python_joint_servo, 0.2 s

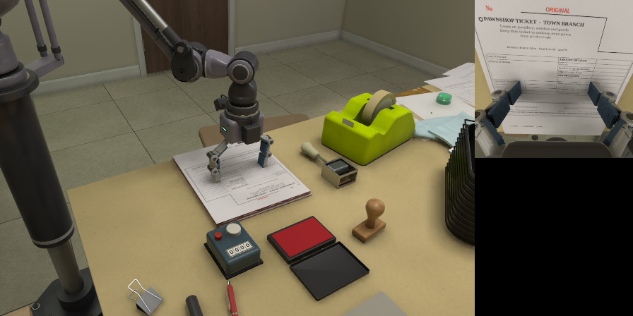R joints -2 59 137 0 91 47, 560 18 11, -1 -1 -100, -71 -70 1, 106. Camera 723 -610 500, -21 79 -57, 96 27 1
arm.servo_j([-0.034, 1.033, 2.399, -0.006, 1.580, 0.828])
arm.gripper.move(0.106)

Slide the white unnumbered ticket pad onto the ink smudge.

arm.servo_j([-0.037, 1.091, 2.346, -0.002, 1.569, 0.831])
